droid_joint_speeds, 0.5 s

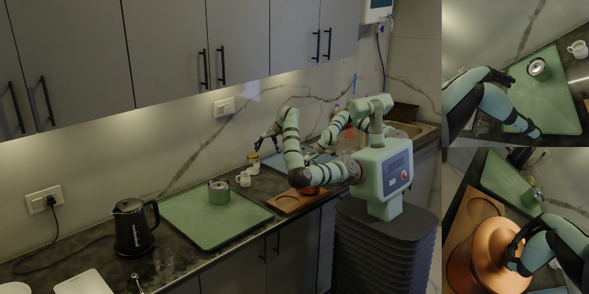R joints 112 31 -78 119 84 -69 84, 350 136 137, 3 4 -100, 51 86 5, 4, tips 15 26 91, 15 47 92, 5 38 52. L joints 150 119 -91 121 144 -139 108, 346 431 349, 0 0 -100, -87 -50 0, 81, tips 13 10 103, 18 -89 104, 3 -90 105. Torso joints 201. Base. Camera -805 1574 1060, 73 -56 -39, -62 -78 -5

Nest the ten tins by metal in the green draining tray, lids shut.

[-0.12, 0.00, -0.03, 0.07, -0.25, 0.02, 0.10, 1.00, 0.000, 0.000, 0.000, 0.000, 0.000, 0.000, 0.000, 0.000, 0.000, 0.00, 0.00, 0.00, 0.00, 0.00, 0.00, 0.00, 0.00, 0.000, 0.000, 0.000, 0.000, 0.000, 0.000, 0.000, 0.000, 0.000, 0.000, 0.000, 0.000, 0.000]
